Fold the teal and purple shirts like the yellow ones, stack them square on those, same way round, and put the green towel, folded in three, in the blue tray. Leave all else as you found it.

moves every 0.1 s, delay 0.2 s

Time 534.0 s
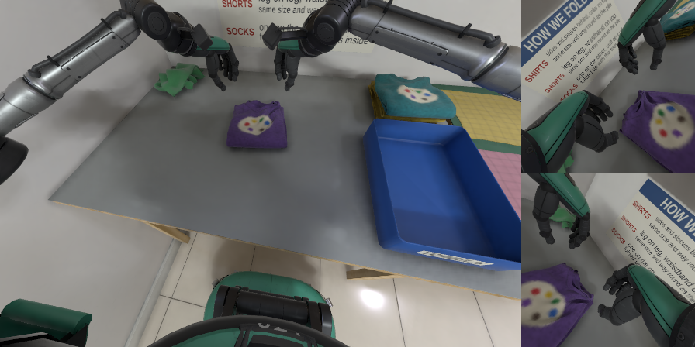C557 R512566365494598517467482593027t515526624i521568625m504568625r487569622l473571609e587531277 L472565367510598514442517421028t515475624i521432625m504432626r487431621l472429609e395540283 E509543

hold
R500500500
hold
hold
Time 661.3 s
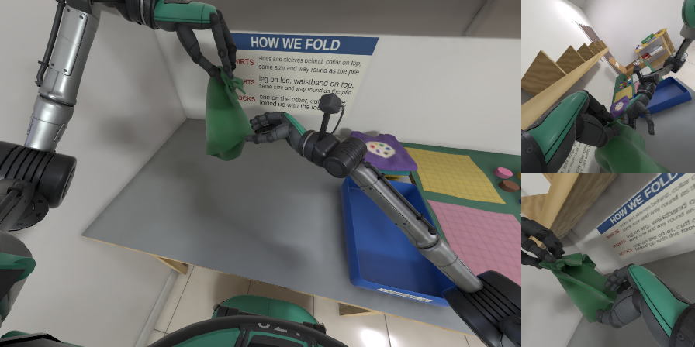C549 R490565338404525515516499599045t515516625i521577626m504577625r487578622l472580609e587588250 L481532343542591501409542498002t521468625i522449626m503453626r487453621l473451609e404552292 E509543

R493502501
R498500500
hold
hold
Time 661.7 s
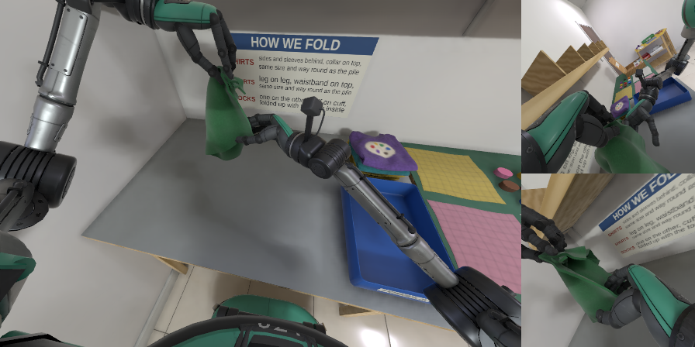C549 R486566339404525515516499599045t515516625i521577626m504577625r487578622l472580609e583589251 L481532343542591501409542498002t521468625i522449626m503453626r487453621l473451609e404552292 E509543

hold
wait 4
Rt500503500i500496500m500497500r500497500l500498500
Rt500505500i500493500m500495500r500495500l500496500
Rm500495500r500495500l500496500
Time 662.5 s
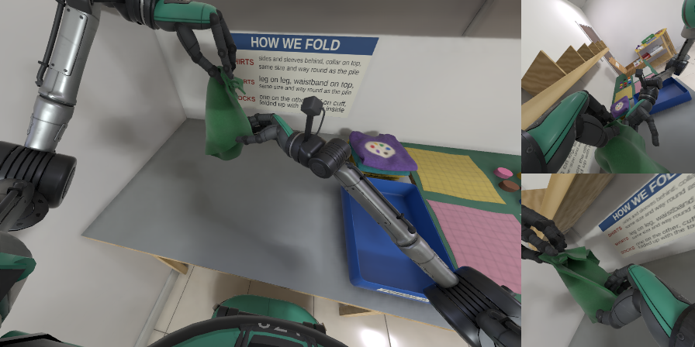C549 R486566339404525515516499599045t515516625i521577626m504577625r487578622l472580609e583589251 L481532343542591501409542498002t521468625i522449626m503453626r487453621l473451609e404552292 E509543

Rt500505500i500493500m500495500r500495500l500496500
Rt500504500i500493500m500495500r500495500l500495500
Rt500504500i500493500m500495500r500495500l501495500
Rt500505500i500493500m500495500r500495500l501495500
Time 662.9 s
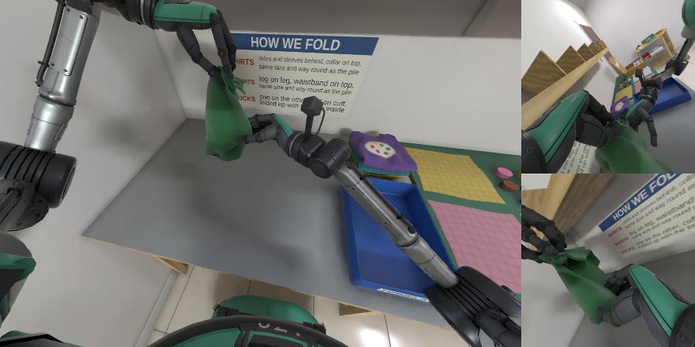C549 R486566339404525515516499599033t515522625i521568626m504571625r487571622l472575609e583589251 L481532343542591501409542498002t521468625i522449626m503453626r487453621l473451609e404552292 E509543

Rt500505500i500493500m500495500r500495500l500495500
Rt500505500i500493500m500495500r500495500l500495500
Rt500505500i500492500m500495500r500495500l500495500
Rt500505500i500492499m500495500r500495500l500495500
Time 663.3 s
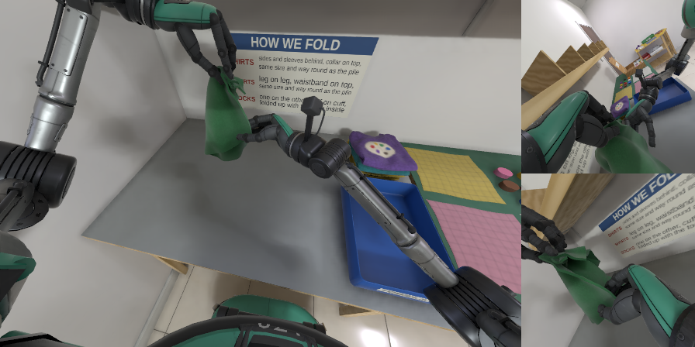C549 R486566339404525515516499599020t515527625i521560626m504565626r487565622l472569609e583589251 L481532343542591501409542498002t521468625i522449626m503453626r487453621l473451609e404552292 E509543

Rt500505500i500492499m500494500r500495500l500494500
Rt500505500i500493499m500494500r500495500l500494500
Rt500506500m500494500r500495500l500494500
Rt500506500i500496499m500494500r500495500l500494500
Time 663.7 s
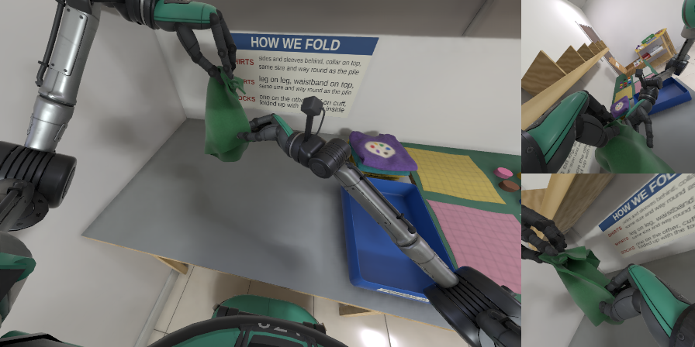C549 R486566339404525515516499599006t515533625i521551626m504558626r487559622l472562609e583589251 L481532343542591501409542498002t521468625i522449626m503453626r487453621l473451609e404552292 E509543

Rt500508499m500494500r500495500l500494500
Rt500503499i500498500m500494500r500495500l500494500
Rt500510497i499494498m500497498r500493500l501493500
Rt501523492i499488495m500495496
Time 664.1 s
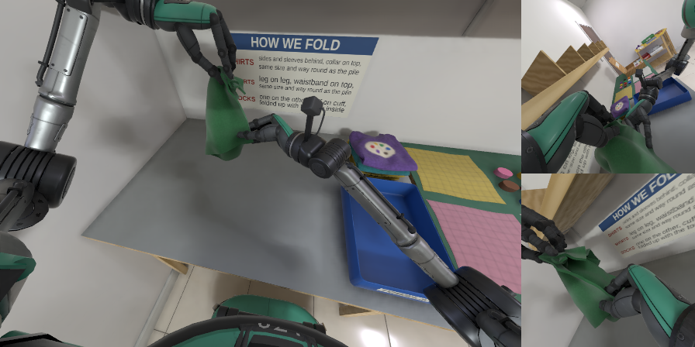C549 R486566339404525515516499599002t515535626i521551626m504552626r487553622l472555610e583589251 L481532343542591501409542498002t521468625i522449626m503453626r487453621l473451609e404552292 E509543

Rt503535485i498482492m501493495
Rt504538482i497480490m501491495
hold
hold
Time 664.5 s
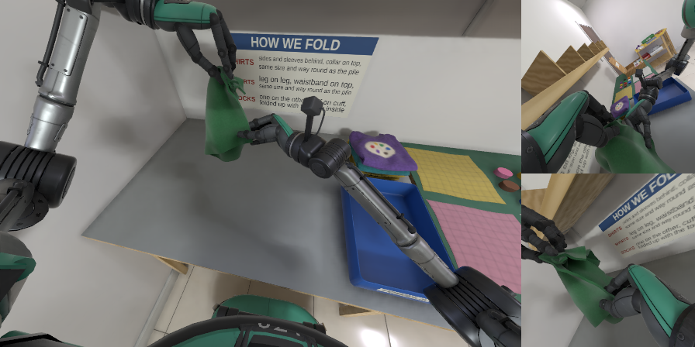C549 R486566339404525515516499599000t516536625i522551626m504551625r487547622l473549610e583589251 L481532343542591501409542498002t521468625i522449626m503453626r487453621l473451609e404552292 E509543

hold
Ri496479490
hold
hold
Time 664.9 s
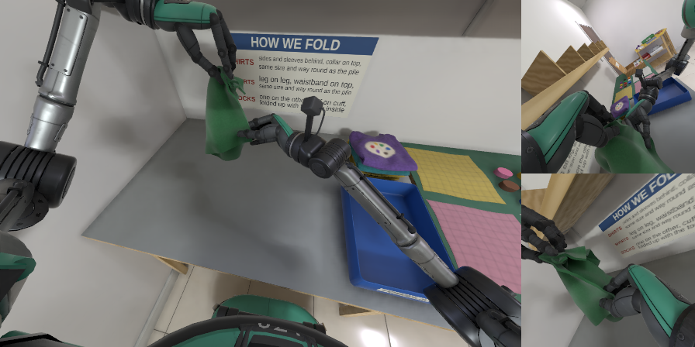C549 R486566339404525515516499599000t517537625i523552626m504551625r487547622l473548610e583589251 L481532343542591501409542498002t521468625i522449626m503453626r487453621l473451609e404552292 E509543

hold
hold
hold
hold
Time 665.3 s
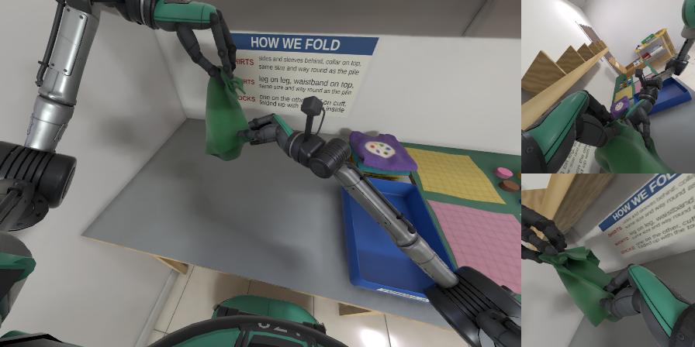C549 R486566339404525515516499599000t516537625i522552626m504551625r487547622l473548610e583589251 L481532343542591501409542498002t521468625i522449626m503453626r487453621l473451609e404552292 E509543

hold
R500494500500500498500e503495505 L495499500500499500500
R501488499501500495500 L489498501500498500500
R501479499502501491500 L482497502500496500500
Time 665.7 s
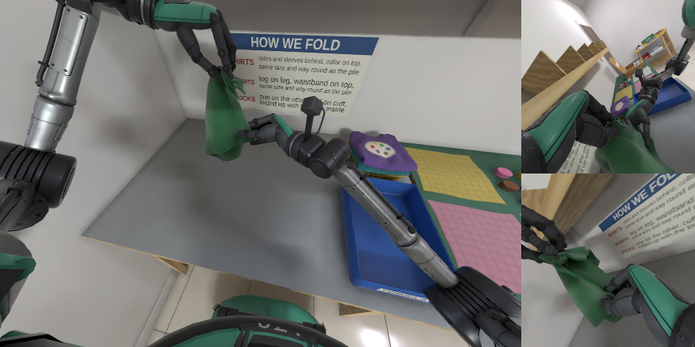C549 R486566339404525515516499599000t516537625i522552626m504551625r487547622l473548610e583589252 L481532343542591501409542498002t521468625i522449626m503453626r487453621l473451609e404552291 E509543

R502475499502501489500 L477497503500496500500
R501470499502500488500 L475497503500495500500
R502471499502500487500 L475499504500495500500
R502471499503501486500 L477502503500495500500e485497488
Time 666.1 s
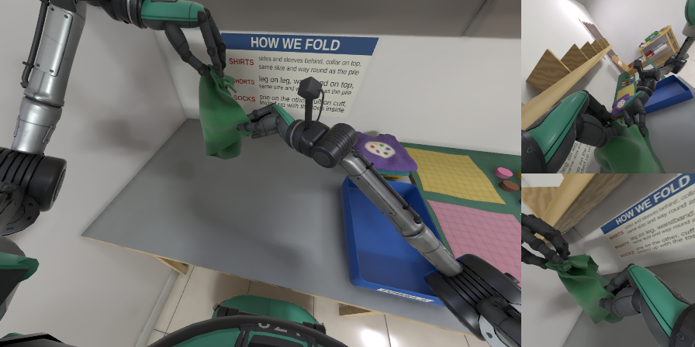C549 R487558339408536517516495599000t516537625i522552626m504551625r487547622l473548610e584583259 L473531344543590503410543494002t521468625i522449626m503453626r487453621l473451609e399552288 E509543

R502472499503502486500 L479504503500495500500
R501473499503502486500 L480508502500495501500
R502475499503502486500 L481511502500495501500
R502479500503501488500 L484509502500496500500
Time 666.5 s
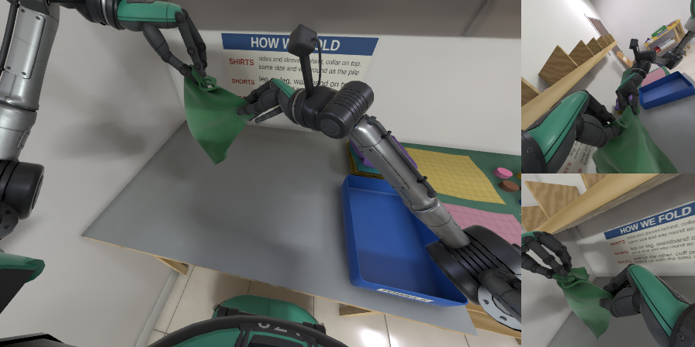C549 R488548339417552520516488598000t516537625i522552626m504551625r487547622l473548610e584574268 L464533345542590506411543487002t520468625i522449626m503453626r487453621l473451609e394551283 E509543

R502484500502501491500e500480513 L488506502
R502491500t503535483 L493503501500499500500
hold
R502500500500500500500
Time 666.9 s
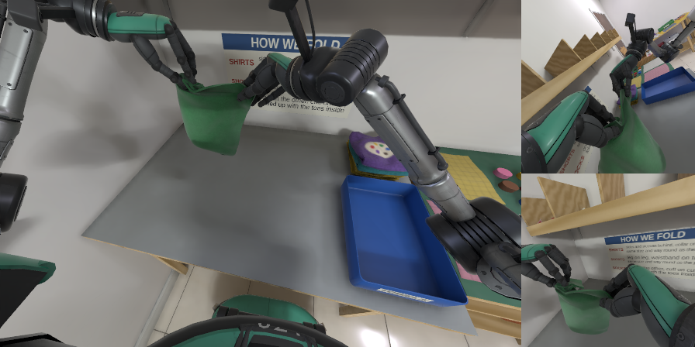C549 R489541339426563523515483597000t517538625i522553626m504551625r487547622l473548610e583566274 L458536346542590508411543483003t520468625i522448626m503452626r487453621l473451609e391552280 E509543

Rm501490495
Ri497477489
hold
hold
